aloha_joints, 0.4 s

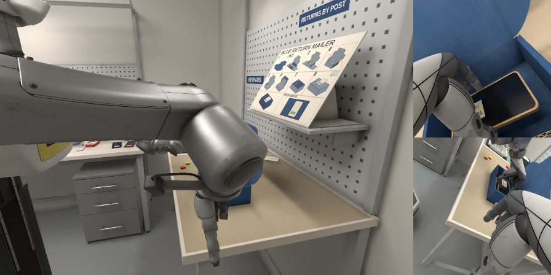R joints 60 93 -65 111 129 -57 -61, 524 -399 140, 0 0 -100, 17 99 0, 67, tips 9 -6 134, 16 107 135, 7 47 80, -11 43 72. L joints 49 14 -53 97 13 -97 70, 659 -26 46, 1 0 -100, -100 -8 -1, 45, tips 11 -7 134, 16 -88 135, 7 -48 68, -11 -47 60. Torso joints 730. Base. Camera 453 -728 425, 20 94 -28, 98 -21 -2
[0.854, 0.237, -0.932, 1.689, 0.223, -1.693, 1.228, 0.44, 0.011, -0.007, 0.134, 0.016, -0.088, 0.135, 0.007, -0.048, 0.068, -0.011, -0.047, 0.060, 1.042, 1.626, -1.129, 1.931, 2.245, -0.998, -1.066, 0.65, 0.009, -0.006, 0.134, 0.016, 0.107, 0.135, 0.007, 0.047, 0.080, -0.011, 0.043, 0.072, 0.730, 0.000, 0.000, 0.000]

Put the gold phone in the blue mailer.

[0.816, 0.235, -0.957, 1.653, 0.188, -1.630, 1.237, 0.29, 0.012, -0.029, 0.132, 0.018, -0.067, 0.132, 0.007, -0.048, 0.068, -0.011, -0.047, 0.060, 1.041, 1.626, -1.129, 1.930, 2.245, -0.999, -1.066, 0.64, 0.009, -0.006, 0.133, 0.017, 0.108, 0.135, 0.007, 0.047, 0.080, -0.011, 0.044, 0.071, 0.730, 0.000, 0.000, 0.000]
